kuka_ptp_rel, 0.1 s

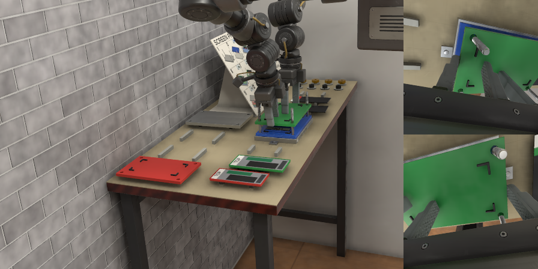R joints 84 9 -111 105 -66 -11 -6, 423 -56 71, -1 6 -100, 18 -98 -6, 110. L joints 88 18 -121 114 -45 -18 9, 419 70 71, 5 -27 -96, 17 -94 28, 37. Torso joints 804. Base. Camera -284 1344 569, 57 -75 -35, -81 -58 -9

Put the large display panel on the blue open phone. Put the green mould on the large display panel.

R: PTP_REL {A1 -0.45, A2 -0.08, A3 -0.25, A4 -0.52, A5 0.31, A6 -0.29, A7 -0.46}
L: PTP_REL {A1 -0.61, A2 -0.20, A3 -0.24, A4 -0.56, A5 0.39, A6 -0.29, A7 -0.47}
L: GRIP(35.8)
